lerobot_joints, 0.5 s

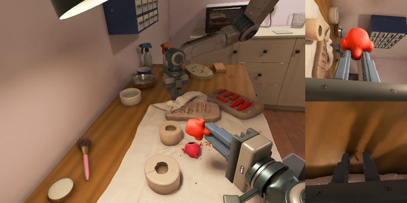R joints 1 30 78 31 -81 94, 448 -496 16, 0 0 -100, -98 18 0, 22. L joints 28 -7 47 84 -85 -16, 626 -55 191, 0 -100 -2, -2 -2 100, 19. Torso joints 904. Camera 869 190 481, -34 -79 -51, -90 44 -8
{"right_j1.pos": 1.1, "right_j2.pos": 30.4, "right_j3.pos": 78.2, "right_j4.pos": 30.7, "right_j5.pos": -81.0, "right_j6.pos": 94.3, "right_grip.pos": 20, "left_j1.pos": 28.3, "left_j2.pos": -7.3, "left_j3.pos": 47.0, "left_j4.pos": 83.8, "left_j5.pos": -84.5, "left_j6.pos": -16.0, "left_grip.pos": 17, "t1.pos": 903.8}

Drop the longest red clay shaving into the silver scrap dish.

{"right_j1.pos": 1.3, "right_j2.pos": 30.2, "right_j3.pos": 77.5, "right_j4.pos": 30.6, "right_j5.pos": -80.6, "right_j6.pos": 93.8, "right_grip.pos": 20, "left_j1.pos": 28.3, "left_j2.pos": -7.3, "left_j3.pos": 46.9, "left_j4.pos": 83.9, "left_j5.pos": -84.5, "left_j6.pos": -16.0, "left_grip.pos": 14, "t1.pos": 903.8}
